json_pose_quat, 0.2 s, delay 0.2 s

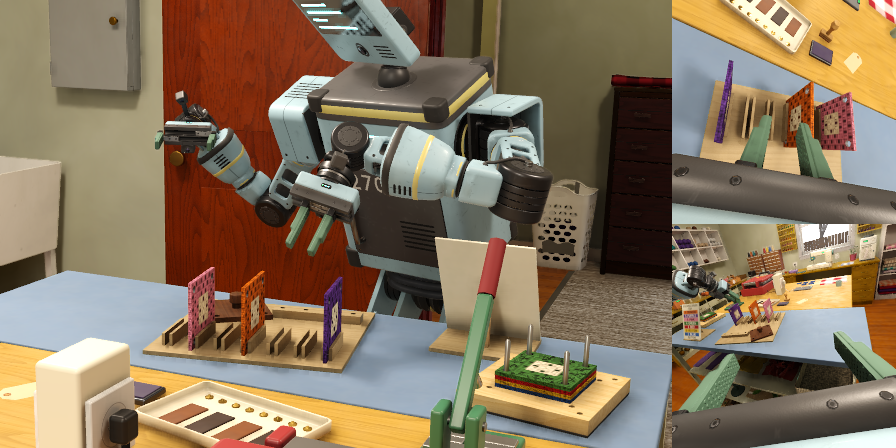R 257 -479 260, 77 61 -17, 63 -78 1, 110. L 609 162 180, 67 2 -74, 29 -93 24, 30. Base. Camera 1864 1159 548, -79 -58 -20, -60 80 2
{"right": {"position": [0.257, -0.479, 0.260], "rotation": [0.209, -0.719, -0.257, -0.611], "gripper": 0.110}, "left": {"position": [0.609, 0.162, 0.180], "rotation": [0.061, 0.915, 0.181, 0.356], "gripper": 0.030}, "base": [0.000, 0.000, 0.000]}

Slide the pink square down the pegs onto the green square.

{"right": {"position": [0.257, -0.479, 0.261]}, "left": {"position": [0.606, 0.067, 0.153], "rotation": [-0.038, 0.912, 0.190, 0.362]}}
